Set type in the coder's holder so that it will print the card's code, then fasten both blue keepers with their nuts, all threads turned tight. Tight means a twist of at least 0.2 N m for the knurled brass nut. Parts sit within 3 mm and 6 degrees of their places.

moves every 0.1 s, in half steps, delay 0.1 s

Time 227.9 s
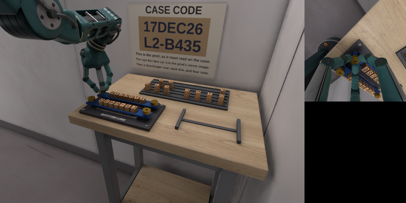C530 R451573409505600497594494468020t500481652i516509652m485509651e442506343

R502500498502622498500
R502500498502622496500t500508496i490494495m508495496
R502500498502618496500t500507497i492495496m507495497
R502500498504606497500t500503499i497498499m503498499
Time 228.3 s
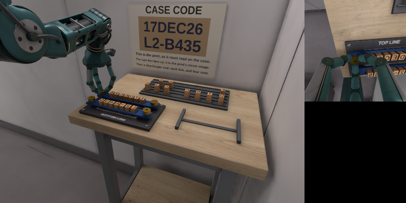C530 R451573409501600493535493407020t500481652i516509652m485509651e437513333

R500500498504586497500t500499500i501500500m499500500
R500500498502554496500t500499500i501501500
R502500500t500498500i502501500m498501500
hold
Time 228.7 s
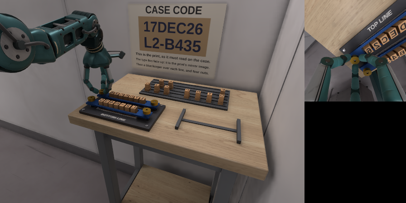C530 R451573409499600494494494400024t500478653i517510652m484509652e434514331

hold
Ri501501500
Rm499501500
Ri501501500m498501500
R502498498
hold
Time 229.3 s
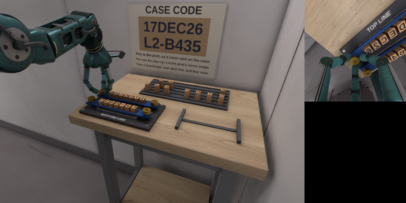C530 R451573409500600495494495400027t500478652i519511652m481511652e434514330

Rt500499500
R500500500m499500501
hold
R500500500500484500500
R498500500500444502500
R500500500500408502500i501500500
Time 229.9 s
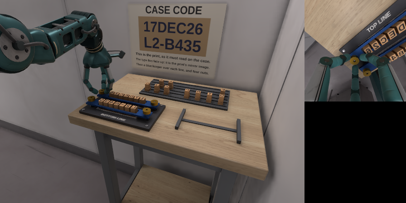C530 R451573409501600494504494400029t500477652i519511652m480512653e435514331

R502500500500388500500
R502500502500382500500
R500500502500380502500
R500498500500380502500
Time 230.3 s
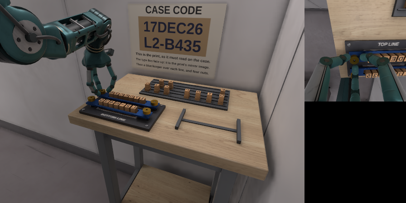C530 R451573409505600496575494434030t500477653i520511652m480512653e440509339

R500498500500380502500
R500498500500380500500
R500500500500382500500
R500500500498382500500
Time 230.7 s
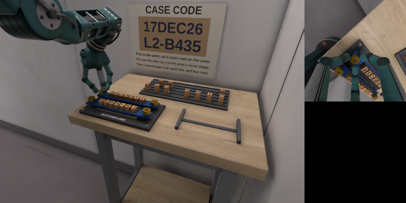C530 R451573409506600502598494516030t500477653i520511652m480512653e444500351

R500498500498380500500
R500498500498380500500
R500498500498380500500
R500498500498380500500
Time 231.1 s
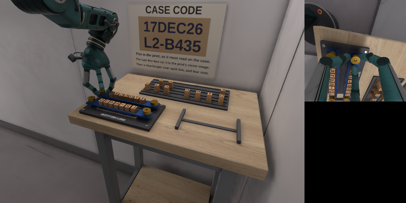C530 R451573409503600505550494586030t500477653i520511652m480512653e442490362

R500500500500382500500
R500500500500382500500
R500500500500380498500
R500500500500380498500
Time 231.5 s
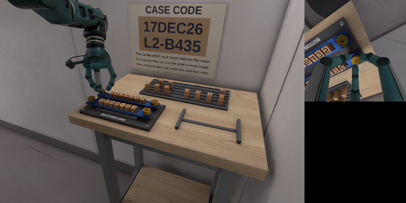C530 R451573409497600505466495594030t500477653i520511652m480512653e436495360

R500500500500380500500
R500500500502380500500
R500502500502380500500
R500502500502382498500
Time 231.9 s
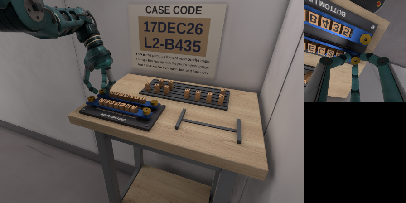C530 R451573409494600501406494533030t500477653i520511652m480512653e431505347

R500500500502380498500
R498500500502380500500
R498500500500380500500
R500500500502386500500t500503500i497499500m504498500
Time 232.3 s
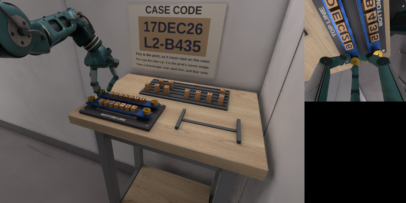C530 R451573409495600496415494448030t500477653i520511652m480512653e431512335

R502500500502402500500t500505500i496498500m505497500
R502500500502424500500t500505500m505497500
R500500500502456502500t500501500i496498500m501500499
Rt500501500i498499500m503498499
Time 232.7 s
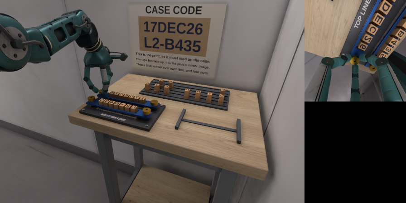C530 R451573409499600495464495407023t500481653i517510652m482510654e433514331

Rt500504498i496498498m507496497
R500502500500510500500t500508497i493496496m510494495
R500502498498548500500
R500502498498588500500m509495496
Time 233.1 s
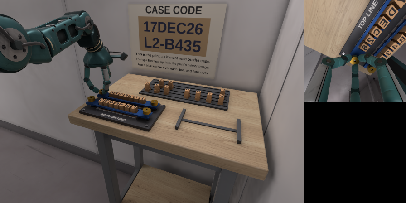C530 R451573409498600495460495409020t500481652i515509652m484509653e432514331

R500502498500610500500
R500500498500618498500t500508496i494496497m510494495
R502502498500620498500t500509496i493495497m511493495
R502502500498620498500t500510496i492495496m512493494
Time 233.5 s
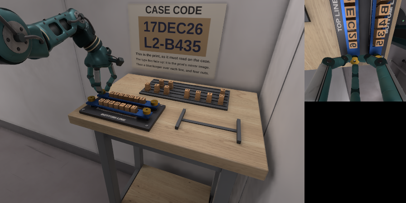C530 R451573409495600498406495466019t500481652i514508651m484509653e430510339

R502500500498620500500t500509496i492495496
R502500500500620500500m512492494
R502502498500620500500m511492494
R502502498500618500500
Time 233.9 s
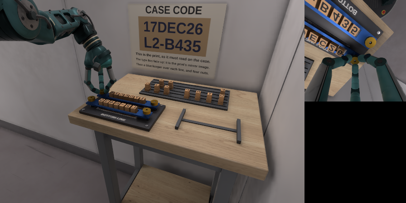C530 R451573409496600503414495550019t500482652i515508651m484509653e432501353

R502500498498620500500
R502500498498620502500
R502502498500622502500
R502502498500622502500
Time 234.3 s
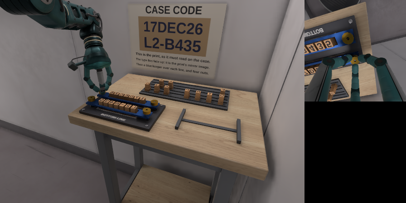C530 R451573409500600505483495598019t500482652i515509651m484509652e438491363

R502500498500620502500
R502500498502620502500i492494496m510493495
R502502498502622500500
R502502498502620500500
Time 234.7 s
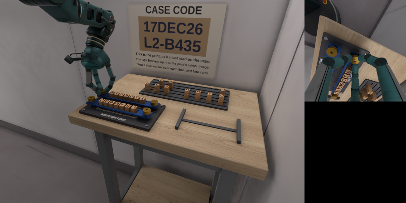C530 R451573409505600503565494576019t500482652i515509651m485509652e444494359

R502502498502622502500
R502502498504622502500i492494496m509493495
R502502498504620501500i492494496m509493495
R500502498502620500500i492494496m509493495
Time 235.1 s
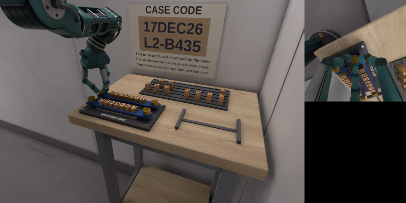C530 R451573409506600499600494498019t500481652i515508651m485509652e443504346

R500502498502622500500i493494496m509493496
R500502498502622500500i493494496m508493496
R500502498504622499500i493494497m508493496
R502502498504618499500t500508496i495495497m506494496
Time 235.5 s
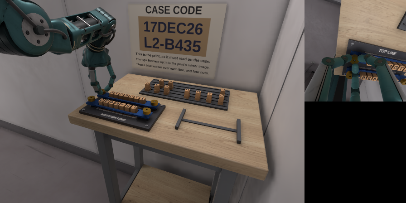C530 R451573409503600494562493422019t500481652i514508651m485508652e438512335

R502502500504606499500t500503499i498498499m503498499
R502502500502588498500t500500499i501500500m499500500
R502502500502556498500t500499500i502501500
R502502502t500499500i502501500m499501500
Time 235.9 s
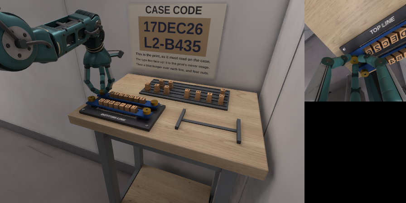C530 R451573409499600493495493400021t500479652i514508651m484509653e434514331

Rt500498500i503502500m498501500
hold
Ri501501500m499501499
Rt500501500
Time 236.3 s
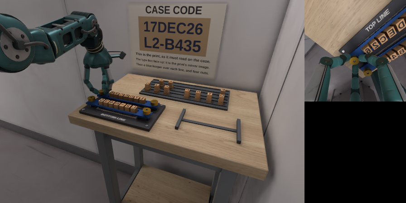C530 R451573409500600494491494401026t500477652i517510651m482511652e434514331

Rt500501500
R498500502
hold
hold
Ri501501501m499501501
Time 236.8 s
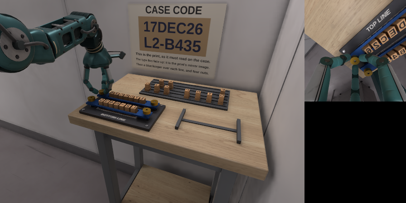C530 R451573409500600494491494401026t500478652i518510651m481511652e434514331

Ri502501501
R500500500500480500500m499501500
R500500498500438500500
R500500498500404500500
R500498500500388502500
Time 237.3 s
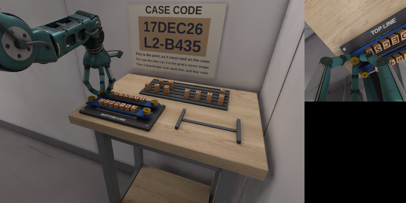C530 R451573409502600494530494405028t500477653i519511652m481511652e436513332

R500498502500382502500
R502500502500380502500
R502500502500380502500
R500498500500380502500
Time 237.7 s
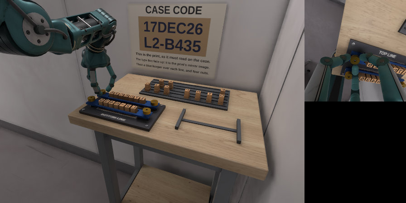C530 R451573409506600498592494462028t500477653i519511652m480511652e442507342

R500498500500380502500
R500500500500380500500
R500500500498382500500
R500498500498382500500
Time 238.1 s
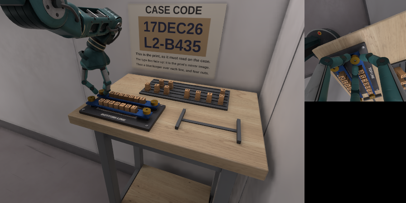C530 R451574409505600503588494547028t500477653i519511652m480511652e444497355

R500498500500380500500
R500498500500380500500
R500498500498380500500
R500498500498380500500
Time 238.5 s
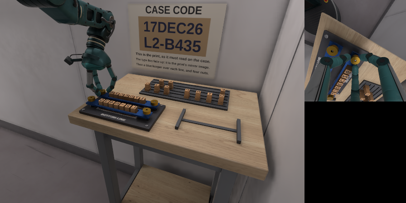C530 R451573409501600505520495598028t500477653i519511652m480511652e441489364

R500500500500382500500
R500502500500382498500
R500502500500380498500
R500500500502380500500
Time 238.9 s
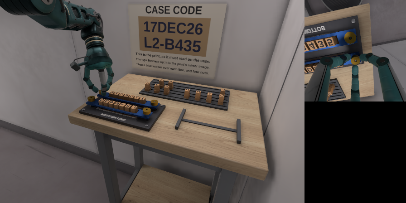C530 R451573409496600503438495578028t500477653i519511652m480511652e434497358

R500500500502380500500
R500500500502380498500
R500500500502380498500
R498502500500380500500
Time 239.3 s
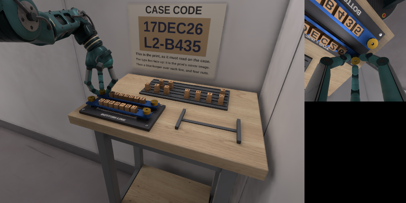C530 R451573409494600500400494501028t500477653i519511652m480511652e430508344

R500502500500380500500
R500500502502382500500
R500500500502386500500t500504500i497499500m503498500
R500500500502400502500t500505500i497498500m504498500
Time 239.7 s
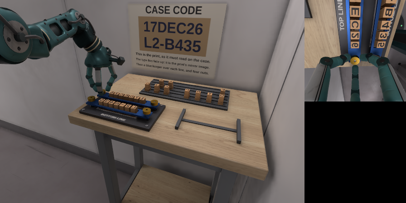C530 R451573409497600495434494425027t500478653i519511652m481511652e431513333

R502500500502420502500t500505500i496498500
R500500500502456500500t500500499i496498500m504498500
R500500500502486500500t500499499i496498500m500500499
Rt500505498i497498498m505497497
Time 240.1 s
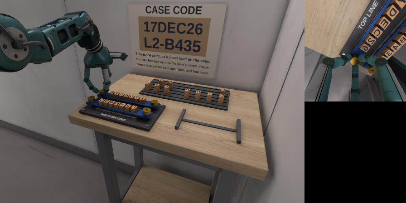C530 R451573409499600495466495406022t500480652i516509653m483510653e433514331

R500500498500514500500t500509497i493496496m508495496
R498502498500554500500t500507498i495497496m507496497
R498502498498590500500t500507498i493496497m508496497
R498502498498610500500t500508497i493496496m509495496
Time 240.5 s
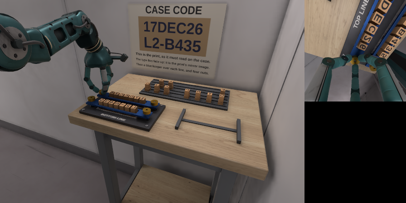C530 R451573409496600496436494423020t500481652i515509652m484509652e431513333

R498500498500618500500t500509496i492495496
R498500500500622498500t500510496i491495495m511494495
R498502500498622498500
R498502500498622500500
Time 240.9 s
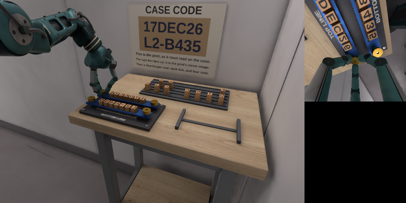C530 R451573409494600500400494499019t500482652i515509651m484509652e430508343

R500500500498622500500i491495496
R500500502498620500500
R500500502498620498500
R500500502498620500500
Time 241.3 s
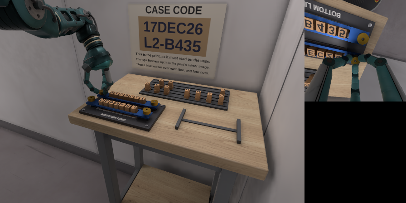C530 R451573409497600505436494577019t500482652i515509652m484509652e433498357

R500500502500620500500
R502500502500622500500
R502500500500622502500
R502500500500622502500
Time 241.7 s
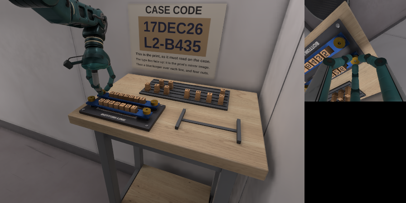C530 R451573409502600506518494598019t500482652i515509652m484509652e440490363

R502500500500620502500
R502502500500620502500
R502502500500622500500
R504502501500622500500t500510495i491496496m511495495
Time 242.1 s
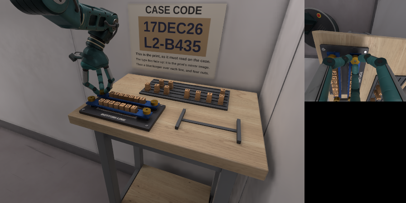C530 R451573409506600502587494549019t500482652i515509652m484509652e444497356

R504502499500622502500i491496496m511495495
R502502498502620500500i492496496m511495495
R502502498502622500500i491496496m511495495
R502502498502622500500i492496496m511496495
